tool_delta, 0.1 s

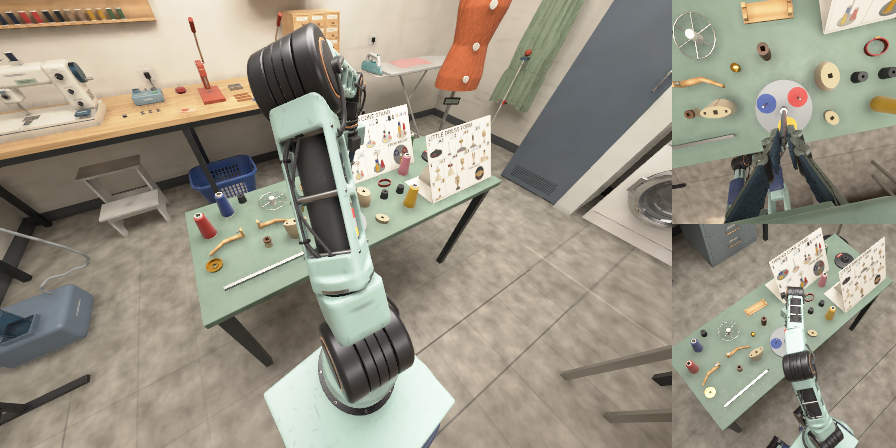R 31 466 639, 0 100 0, 84 0 54, 12. Base. Camera 705, 0 74 67, 100 0 0

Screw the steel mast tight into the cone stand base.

R500500500499499552488 B500500500
